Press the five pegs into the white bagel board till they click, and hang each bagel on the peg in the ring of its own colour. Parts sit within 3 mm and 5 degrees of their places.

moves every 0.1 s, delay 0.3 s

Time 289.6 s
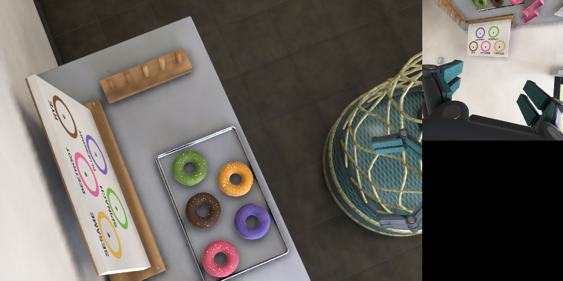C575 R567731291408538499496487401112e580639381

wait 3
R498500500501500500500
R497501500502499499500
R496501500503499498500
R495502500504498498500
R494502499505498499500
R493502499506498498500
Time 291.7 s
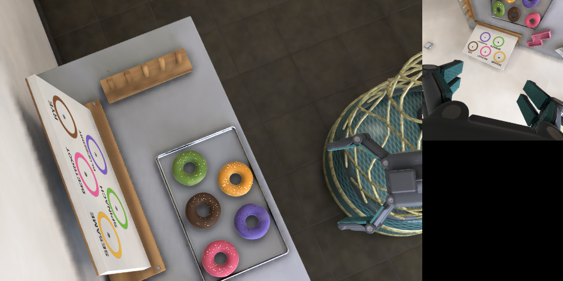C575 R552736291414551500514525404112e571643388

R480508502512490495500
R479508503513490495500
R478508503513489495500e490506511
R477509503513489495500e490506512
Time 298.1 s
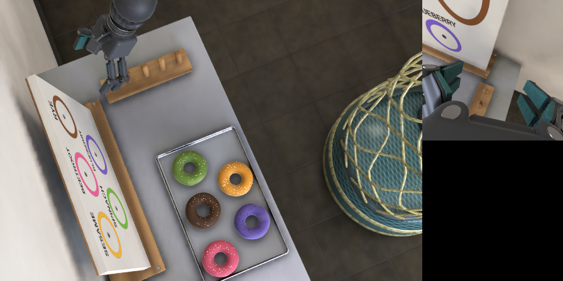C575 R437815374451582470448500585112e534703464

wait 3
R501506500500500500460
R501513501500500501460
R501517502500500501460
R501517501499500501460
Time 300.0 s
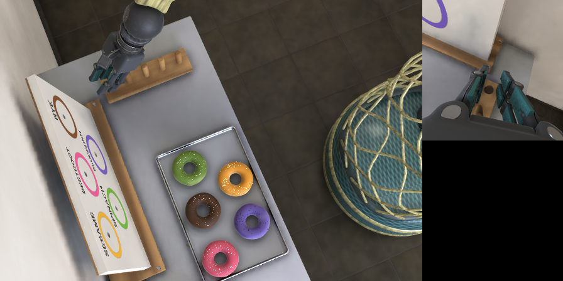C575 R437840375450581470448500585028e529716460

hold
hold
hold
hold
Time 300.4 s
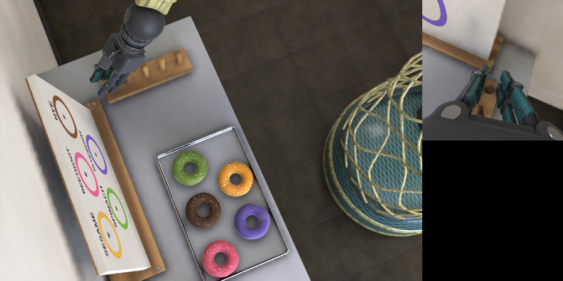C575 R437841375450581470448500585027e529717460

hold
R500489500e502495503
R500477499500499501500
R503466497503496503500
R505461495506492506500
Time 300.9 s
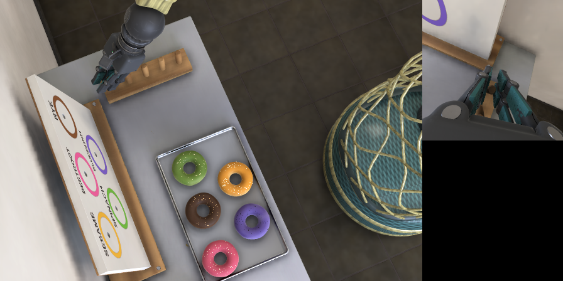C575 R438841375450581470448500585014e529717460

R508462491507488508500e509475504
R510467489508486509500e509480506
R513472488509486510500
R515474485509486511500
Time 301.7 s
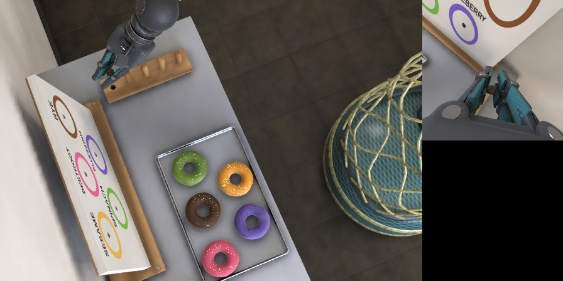C575 R444815369443576468430475567014e535700464

R520484478508485510500e502492497
R520486476509485511500e502490494
R521487475509486511500e501491492
R522488475509486510500e500492489
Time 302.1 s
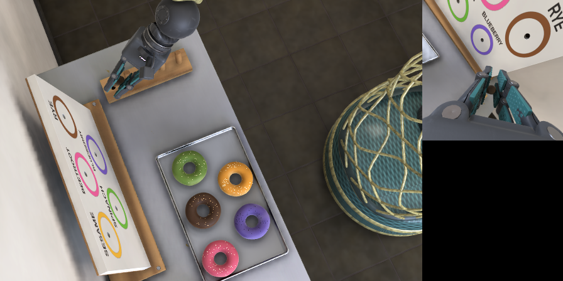C575 R452806360439571465423456546014e537695463

R521489475509485510500e500491488
R520490474508485510500e500491486
R520491474508486510500e499491485
R520492473509486510500e499491483
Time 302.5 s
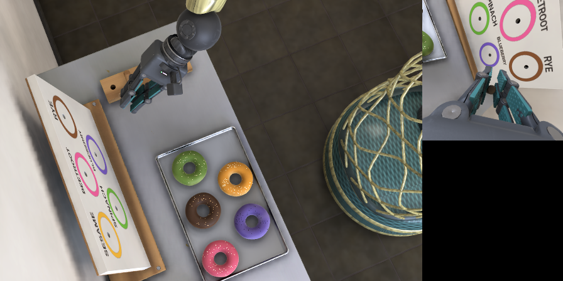C575 R459801351436567462423441525014e537691460

R520493472509485510500e499491480
R520494471508485510500
R519494471508485510500
R518495471509486511500e499491475
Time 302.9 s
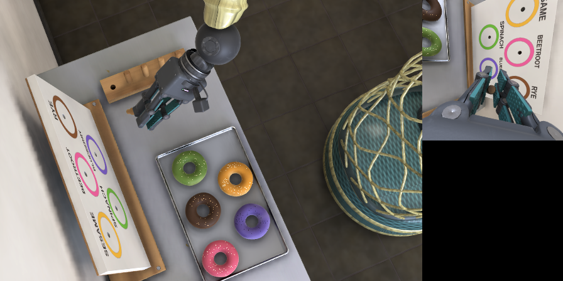C575 R469797338435562456432427497014e537686453

R516496470509486511500e500488470
R515497469508485510500e504481461
R514498469508485510500e505482460
R513499468509486510500e506483456
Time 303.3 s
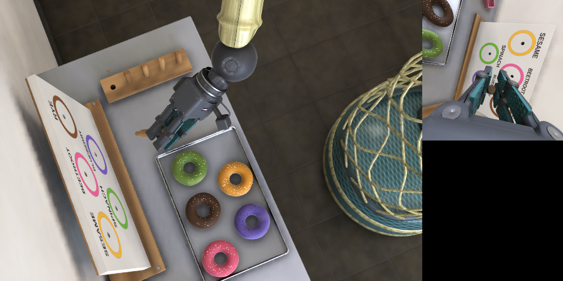C575 R477794326436558449447419473014e537682443

R509500467509486510500e508484453
R506500466509486510500e508488455
R502502466509486511500e508491455
R496503467508486511500e507495456
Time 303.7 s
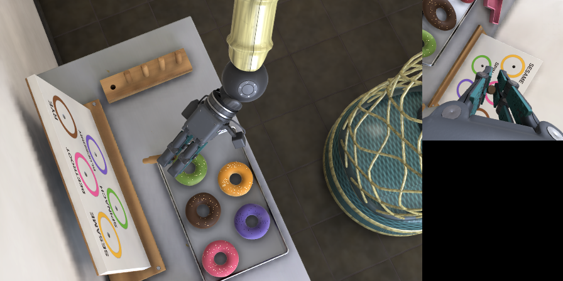C575 R483794312439556443468417453014e539675425

R490504470508486510500e504500463
R485505474508486509500e503503467
R482505479507489508500e500507477
R482504484505492506500e496511487
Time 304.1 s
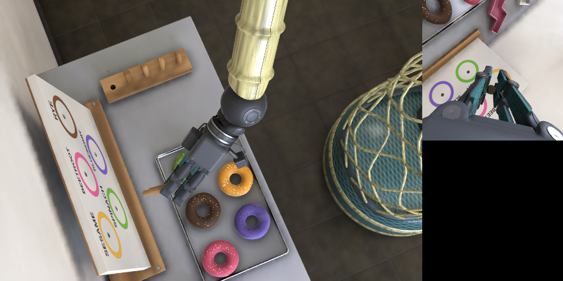C575 R484794299443554439490421440014e542671406

R484503489503495504500e495511494
R486502493501497502500
R488502495
R489501496
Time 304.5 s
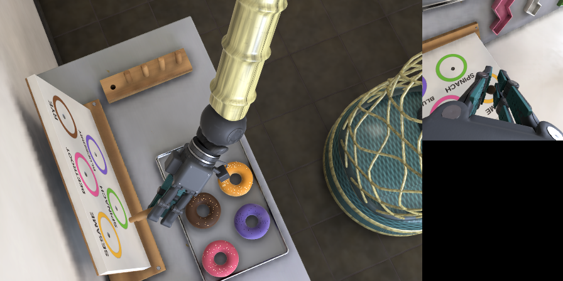C575 R477797289447555435511428431014e542674395

R494502497
hold
hold
hold
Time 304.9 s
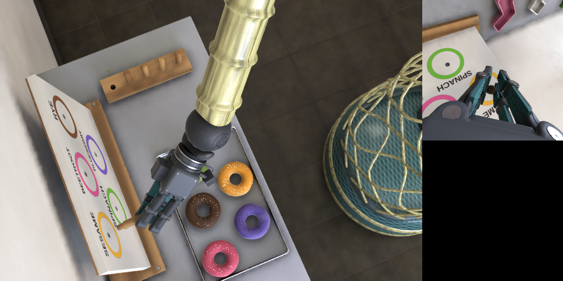C575 R471798285449554434516430430014e539678395

hold
hold
hold
hold
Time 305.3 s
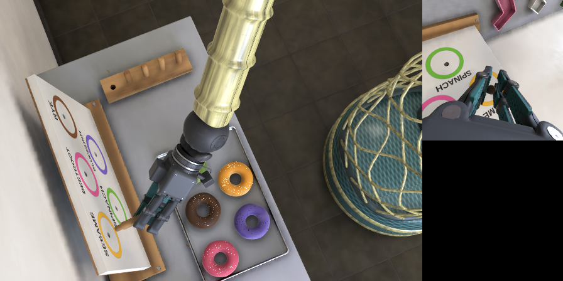C575 R470798285449554434516430430014e539678394

hold
R496501496500500501500
R492502493
R490502492
R490501494
R491501496
R491501496
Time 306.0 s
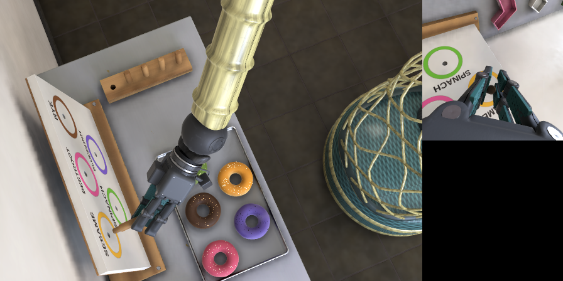C575 R469798284448554434516430430014e539679393

R490502496
R489502495
R491501496
hold
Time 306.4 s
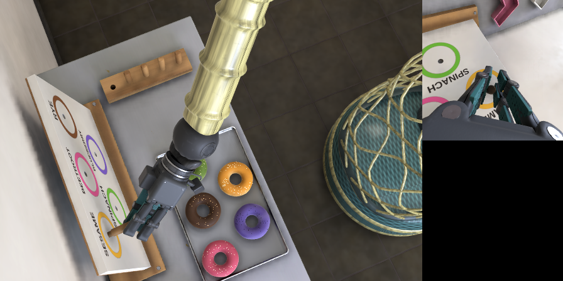C575 R465799282448554434516430430014e538682392

hold
hold
hold
R492501496
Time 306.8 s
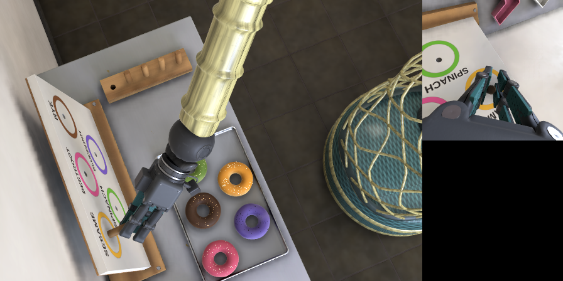C575 R463799281448554434516430430014e537683391

R491501496
hold
hold
R491501496
hold
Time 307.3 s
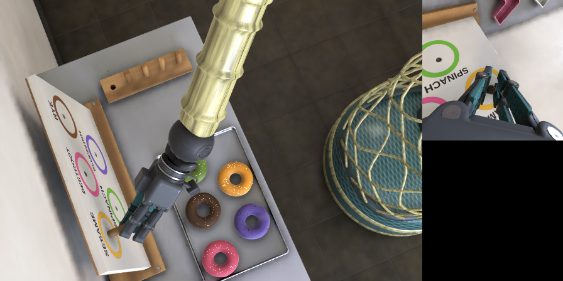C575 R463799281448554434516430430014e537683391

hold
R493501497
R495500498
R499500499
R501499500
R502499500
hold
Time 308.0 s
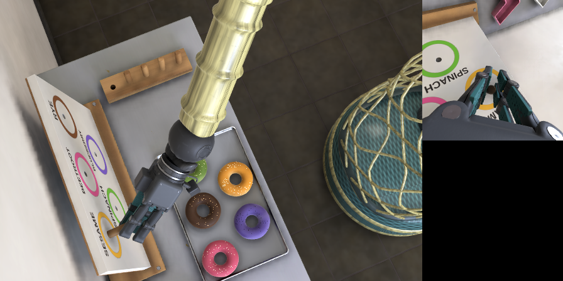C575 R463799281448554434516430430014e537683391

hold
R502499500500499501513
Re497502506
R501499501500500500500
hold
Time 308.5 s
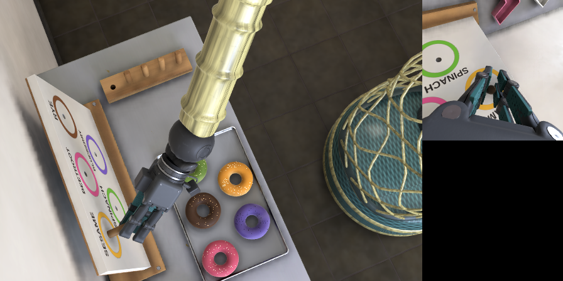C575 R463799281448554434516430430014e537683391

R505499502
R515497505
R526495511499501499500
R537492518498503498500
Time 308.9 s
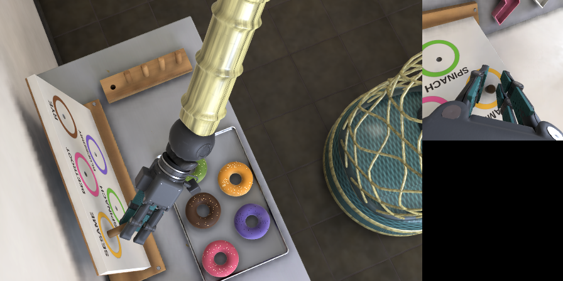C575 R464799281448554433517430430027e537683392

R537492521496507495500e513476510
R531493521493511492500e510481512
R522495523492514490500e506486515
R516495526492515489500
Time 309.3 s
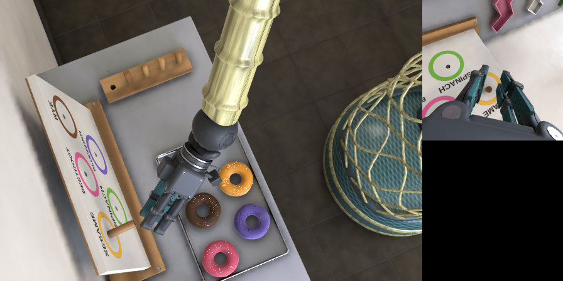C575 R476797287447553434513428432027e540676394

R511495529491515489500
R507496530491514490500
R501497531491514490500
R496498531492514489500e498500531
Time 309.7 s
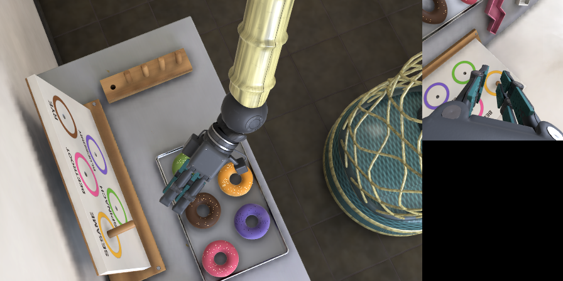C575 R485794298442554439488420441027e544669401

R493499531492515489500e497502532
R490500530491515489500e497503530
R489501529491514490500e497504529
R487502529492514490500e498504528
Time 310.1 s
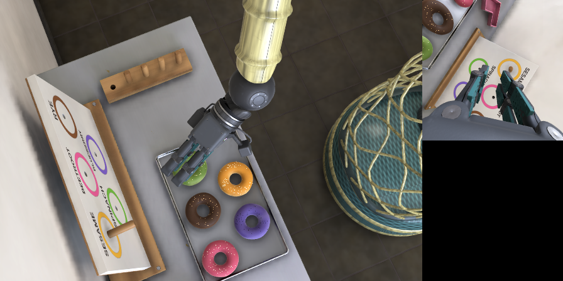C575 R485793311438555444465417457027e543667414

R486503528492515489500e498506526
R485503528491515489500e498507525
R484504527491514490500e498507523
R484505527492514490500e498507522
